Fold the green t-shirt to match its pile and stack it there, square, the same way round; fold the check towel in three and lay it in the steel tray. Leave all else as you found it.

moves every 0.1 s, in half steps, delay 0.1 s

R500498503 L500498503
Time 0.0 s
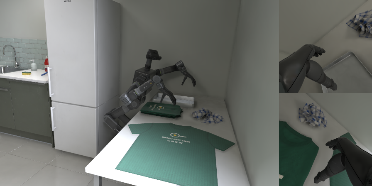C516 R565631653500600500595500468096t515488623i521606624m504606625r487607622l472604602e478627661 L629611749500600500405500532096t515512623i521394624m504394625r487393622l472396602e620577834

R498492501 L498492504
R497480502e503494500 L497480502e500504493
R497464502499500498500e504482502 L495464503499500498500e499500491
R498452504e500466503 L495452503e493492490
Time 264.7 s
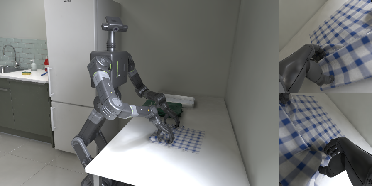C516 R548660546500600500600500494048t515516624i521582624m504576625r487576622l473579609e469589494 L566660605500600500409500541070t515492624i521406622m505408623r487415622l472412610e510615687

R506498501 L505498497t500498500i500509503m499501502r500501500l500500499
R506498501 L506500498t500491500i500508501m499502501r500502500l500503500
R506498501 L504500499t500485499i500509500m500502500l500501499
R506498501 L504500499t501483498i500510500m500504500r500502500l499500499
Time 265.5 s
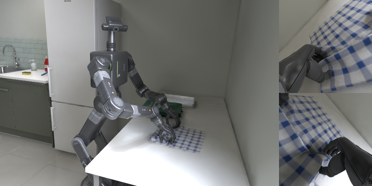C516 R550660546500600500600500494046t515516625i521577626m504577625r487577622l473580609e470589495 L568660604500600500409500541041t516475623i520422625m504415625r487420622l473420610e512615686

R500498500 L503500498i500489500r500494500
L504500499i500493499m500498500l500499500
L506500498i500499500m500497500l500498500
L506500498i500502500
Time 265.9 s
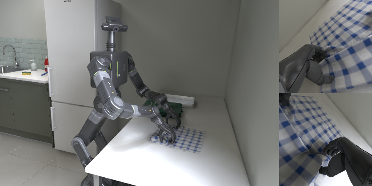C516 R551660546500600500600500494046t515516625i521577626m504577625r487577622l473580609e471589495 L569660604500600500409500541062t515491624i521411625m504417625r487414622l473413609e512615685

L504498499i500504501
R498494501 L503496500m499497501
R498488501i501501499 L501490502
R500482500 L500482500
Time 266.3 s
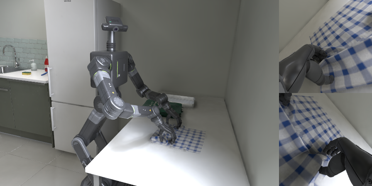C516 R551660546500600500600500494046t515516625i521577626m504577625r487577622l473580609e471589495 L570660603500600500409500541062t515492624i521414626m504414625r487414622l473412609e513615684

R498476501 L498476501
R498470501 L498470501m501501500
R498470501i499500501 L498470501m501502500
R500476500 L498476501
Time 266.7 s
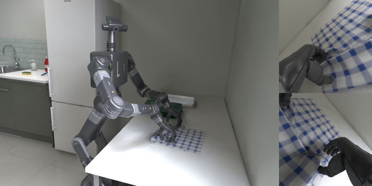C516 R551656546500600500600500494046t515516625i522578625m504577625r487577622l473580609e471587494 L570656603500600500409500541063t515492624i521415626m503413626r487414622l473412609e514614685

R498484501 L498486501
hold
hold
hold
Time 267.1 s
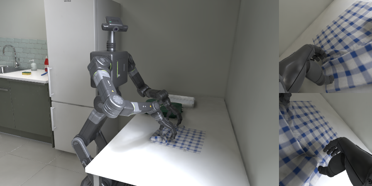C516 R551653546500600500600500494046t515516625i521578626m504577625r487577622l473580609e471586494 L570653603500600500409500541062t515492624i521415626m504414626r487414622l473412609e514614685

hold
hold
L498496501
hold
hold
L498498501
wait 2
R492492503500502500500t500501500i500499500m500499501r500496500l500496500 L495494503t500494500i500504499m500506499r500505500l500506500
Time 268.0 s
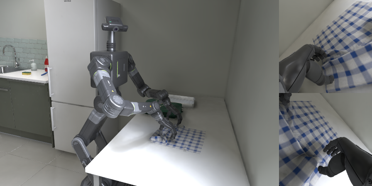C516 R551653546500600500600500494046t515516625i521578626m504577625r487577622l473580609e471586494 L570653603500600500409500541062t515492624i521415626m504414626r487414622l473412609e514614685

R485486503500504500500t500506499i500496499m500499500 L493488507500502500500t500488500i500510499m500512499r500511500l500511500
R476482505500508500500t500502500i500497500m500498500r500498500l500499500 L491484511500504500500i500511500m500511500r500511500l500511500
R471482504500508500500t500503500i500498500r500499500l500499500 L489482513500506500500t500496500i500502500m500501500r500505500l500504500
R467484506500510500500t501508499i500495500m500497500 L486484515500506500500t500501500i500501500m500501500r500502500
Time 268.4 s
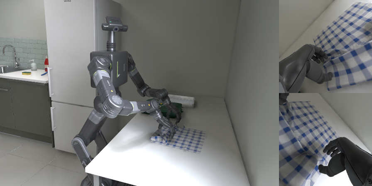C516 R549651546500600500600500491041t515520624i521575625m504576625r487574622l473576609e469586493 L569651604500600500409500542043t515482624i521423625m504424625r487423622l473422609e514613686

R465486506500510500500t500501500i500499500m500499500 L484488516500506500500t500502500i500501500r500502500l500501500
R461490508500512500500t500507499i500495499m500497500 L483494517500508500500t501494500i500505500m500504500
R461496508500512500500t499497501i500501500m500499500e487502495 L483496517498508501500t500499500i500501500m500502500l500501500
R460500509500512500500 L484498519500508500500t500497500i500501500l500501500
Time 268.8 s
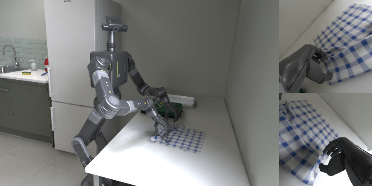C516 R541649548500600501599500483032t515524624i521571625m504573625r487574622l473576609e466587492 L566649608500600500412500547038t515480624i521426625m504426625r487426622l472424609e514612690

R460502506500512500500 L482500520500506500500t500491498i500505499m500503499
R459504507500512500500t500498500 L481504521500506500500t500497500i500501500m500501500
R461504508500510500500 L481504518500506500500t500502500
R461506508498510501500 L483504517500506500500t500505501m500499501
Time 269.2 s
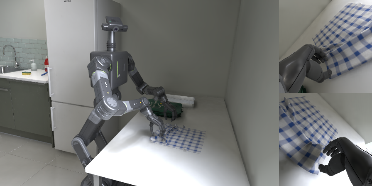C516 R533649549500600501597500475037t515521625i521573625m504573625r487574622l473576609e463588491 L563650611500600500414500551032t515475624i521429625m504428625r487427622l472425609e512611696

R465508506498510501500 L484506516500506500500
R470510507500508500500 L486508515500506500500
R476508505500506500500 L488506511
R487504502 L490504507
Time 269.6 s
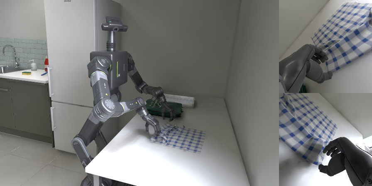C516 R527651550500600500595500469037t515521624i521573625m504573625r487574622l473576609e460591492 L560651614500600500416500554037t515479624i521427625m504427626r487427622l472425609e510610700

hold
R500500500
hold
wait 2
R500504500t500503500i500497500m500497500r500497500l500497500 L500504500t500497500i500502500m500503500r500503500l500502500
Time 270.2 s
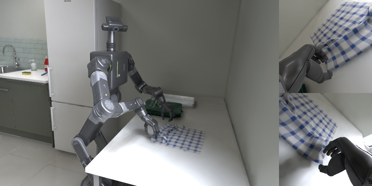C516 R526652550500600500595500469037t515521624i521573625m504573625r487574622l473576609e459592492 L559652615500600500416500554037t515479624i521427625m504427626r487427622l472425609e509610701

R498510501499498498500t501505499i500498500m500499500 L501510502499500498500i500501500m500502500l500503500
R498516501500496497500t500502500m500498500l500498500 L500516503498500497500t500491499i500504500m500503499
R498518501499494496500t500505500i500498500r500499500l500499500 L498518504497500495500t500499500i499500500m500501500
R497520500499496496500t501509498i500495499m500497499 L497520502t500495499i500503499m500502499
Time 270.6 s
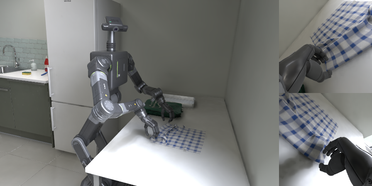C516 R526654551501600500595499470032t515524624i521571625m504571625r487571622l472573609e458592493 L559654615501600499416502554029t515474624i521430625m504430625r487429622l472427609e508610702

R497522500498496494500t500499500i500499500m500499500 L498522504498498497500t500503500i500500501m499500500
R497522500498496494500i500501500 L500522503497498495500i500500501e491502504
R497520500499494496500 L500520503t500503501
R497516500e497498500 L500518503498500497500
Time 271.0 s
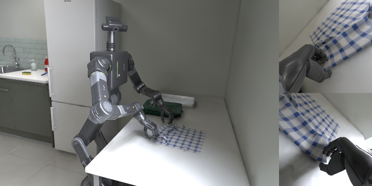C516 R525658550505600499596495473029t515525624i521569625m504570625r487571622l472573609e456594493 L559658615504600497416505554030t515475624i521430626m503430625r487430622l472427609e505611703

R500512500498496497500e500498500 L498514501498498497500i500500499m501500500
R501506502
hold
Rt501500500 L500506500
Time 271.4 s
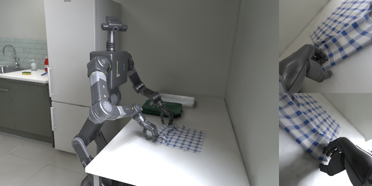C516 R525660550507600498597493476031t514524624i521570625m504570625r487571622l472573609e456593493 L559660616506600496415507553031t514476624i521430625m504430625r487430622l472427609e504611703

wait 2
R500504500t501504500i500496500m500495500r500495500l500495500 Lt501495500i500504500m500504500r500506500l500505500
R500504500500500497500 L500506500499500498500
R500504500499502496500i500496500m500495500r500495500l500495500 L500506500498500497500t501495500m500505500r500506500l500505500
R502504499498502494500t501504500i500495500m500495500r500495500l500495500 L501506502498500494500t501494500i500504500m500505500r500506500l500506500
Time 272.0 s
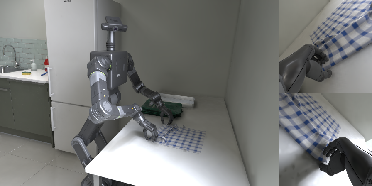C516 R525660551507600499597493476026t514525624i521566625m504565625r487566622l472569609e456593493 L559660616506600495415508553026t514474625i521433625m504434625r487435622l472432609e504611703

R502504499m500495500r500495500l500495500 L501506502m500505500r500506500l500506500
R502506499499500496500t501504500i500495500m500495500r500495500l500495500 L501506502498500497500t500495500i500504500m500505500r500506500l500506500
R502506499499500496500t501504500i500495500m500495500r500495500l500495500 L503506500498500497500t500495500i500504500m500505500r500506500l500506500
R502506499499500496500t501505500i500495500m500495500r500495500l500495500 L503506500497500495500t500494500i500504500m500505500r500506500l500506500
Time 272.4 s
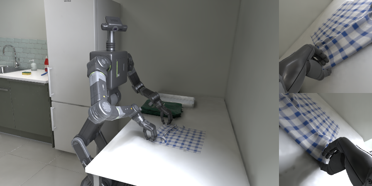C516 R525660551510599498596489475018t514527624i521561625m504560625r487561622l472563609e455594493 L559660616509599494416511553016t515470625i521437625m504440625r487442622l472439610e502611704

R502506499498500497500t501505500i500495500m500495500r500495500l500495500 Lt500494500i500504500m500505500r500506500l501506500
R502506499497500495500t500505500i500495500m500495500r500494500l500494500 L500506500498500497500t500494500i500504500m500505500r500506499l501506500
R502506499498500494500t500505500i500494500m500495500r500494500l501494500 L503506500499500496500t500494499i500504500m500505500r500506499l500506500
Rt500506500i500493500m500494500r500494500l501494500 L503506500499500496500t500494499i500504500m500505500r500505500l500506500
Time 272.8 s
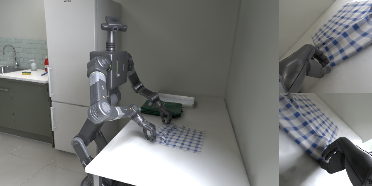C516 R525660551513599497596486476009t515531624i521556626m504554626r487554622l472556609e454595493 L559660616511599492416514553005t515464625i521442625m504446625r487449622l473446610e501611704

R500508497t500506500i500493499m500494500r500494500l500494500 L503506500t500493500i500505500m500505500
Rt500507500i500492498m500494499l500496500 Li500505500m500506500
Rt500508498m501496498 Lt500498499i500506499
Rt501512497i499491497m501494497 Li500507499m500503499
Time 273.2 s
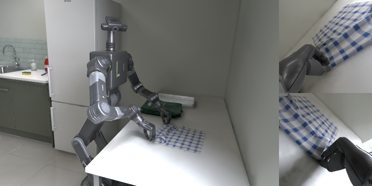C516 R525660551515599497596485476004t515533626i521552626m503551627r487547622l472549610e453595493 L559660616513599492417516553001t515462626i521445626m504449627r487453622l472451610e500611705

Rt501513496 Li500508498
Lt500495499i500506499m500502499
Lt500489497i500503498m500503498
Rt500515496i500492497m501495498 Lt501484496i499505498m500504498
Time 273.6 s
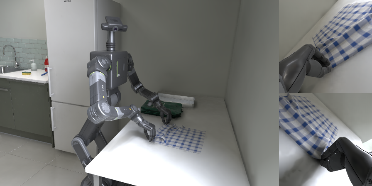C516 R525660551515599497596485476000t516534625i521550625m504549626r487547622l472549609e453595493 L559660615513599492417516553000t515465626i521449626m504451626r487453622l472451610e500612705

Rt501520493i499489495m501493496 Lt501479493i499508496m500506497
R499506498t501521493 L500506503t502477492i499509496m501506497
R499500498 L498502504t502477492m501507497
R497494500 L498496504t502477492i499509496
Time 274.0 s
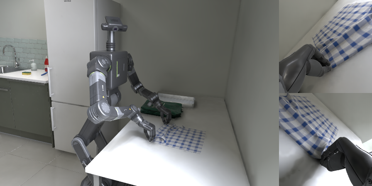C516 R525660551515599497596485476000t516536625i520551626m504548626r487547622l472549609e453595493 L559660615513599492417516553000t515463626i521450625m504452626r487453622l472451610e500612705

R497490500 L495490503500498500500
R496484501 L494484502t501477492
R496478501i500486495m500494497 L494478502i498510496
R496476501 L497476502
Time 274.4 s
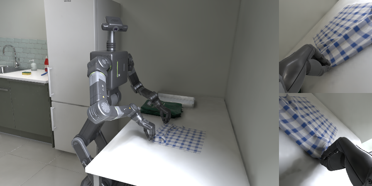C516 R524658551515599497596485476000t516537625i520552626m504548626r487547622l472549609e453594493 L558658616513599492416516552000t515461625i522451625m504452626r487453622l472451610e499611705

R497478500 L497476502500498500500
R500480500 L498480501
R500482500 L498484501
R500486500 L500488500
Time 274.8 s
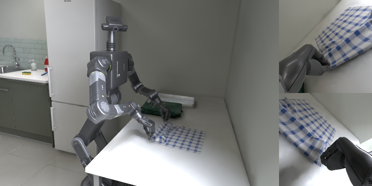C516 R524654551515599497596485476000t515541624i522549625m504545624r487547622l472549609e452593492 L557653616513599492416516551000t514460625i520450625m504452626r487453622l472451610e500611706

Rt501509497i498496498m500502500r500504500l500504500 L500492500
L500496500
Rt501508497
Rt500503498i500499499m500502500
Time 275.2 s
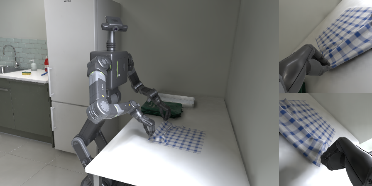C516 R524652551515599497596485476000t515541624i521549625m504547624r487550622l472552609e452593491 L557652616513599492416516551000t514460625i520450625m504452626r487453622l472451610e500610706

Rt500501499i501500500
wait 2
L502500499
Ri500501500
hold
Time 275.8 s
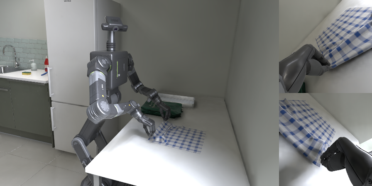C516 R524652551515599497596485476000t514538624i521548625m504549625r487551622l472553609e452593492 L557652616513599492416516551000t514460625i520450625m504452626r487453622l472451610e500610706

hold
R501498502i500502500
R503498500500502503500t500499500i501509502m500504501r500504500l499503500
R503500500501502504500t500489501i501515503m500514502r500512500l498512501
R503502500502502506500t500480501i501523502m500525502r500522501l499520501
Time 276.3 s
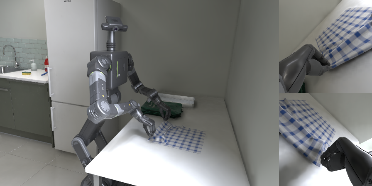C516 R524652551514599497596486475000t514538624i521549625m504550625r487552622l472554609e453593492 L557652616513599492416516551000t514460625i520450625m504452626r487453622l472451610e500611706

R504502502502502506500t500480500i500523500m500519500r500517500l501520500
R504502502502502506500t500488500i499517499m500514499e514496500
R503504500503502508500i499509498r500507499l501507499
R503506500503502508500
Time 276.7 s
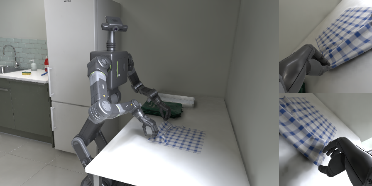C516 R524653551509600498596490474042t514518624i521575627m504574626r487572622l472576610e455593492 L557652616513599492416516551000t514460625i520450625m504452626r487453622l472451610e500611706

R503508500501502509500t501500500
R503510500500502507500
R504512499502502506500
R503516500502502506500
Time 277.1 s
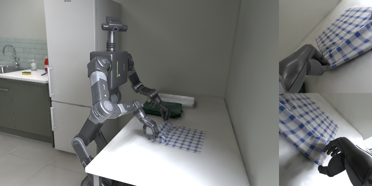C516 R525655551504600499596496472044t515517625i521577626m504576625r487577622l472578610e457593492 L557652616513599492416516551000t514460625i520450625m504452626r487453622l472451610e500611706

R503518500
R501518502500500503500
R501516502501500502500
R500516500502500503500
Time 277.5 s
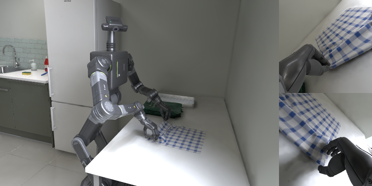C516 R525659551501600500596499472044t515517624i521577626m504576625r487577622l472578610e458594494 L557652616513599492416516551000t514460625i520450625m504452626r487453622l472451610e500611706

R500512500
R500508500
hold
hold
